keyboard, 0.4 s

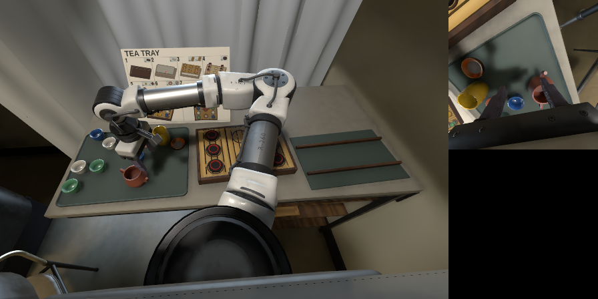R -254 497 318, 0 100 0, -15 0 -99, 67. Base. Camera 604, 0 82 58, 100 0 0

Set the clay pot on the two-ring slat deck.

> a16 r8 s10 e8 z19
